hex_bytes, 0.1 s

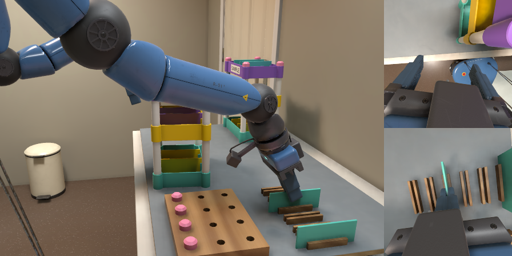R 218 338 626, 41 91 8, 19 0 -98, 3. L -163 197 981, 29 96 -2, -6 0 -100, 94. Base. Camera 394, 0 29 96, 100 0 0

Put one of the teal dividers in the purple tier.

8527F673F800800800FFF800800800800800800000800800800
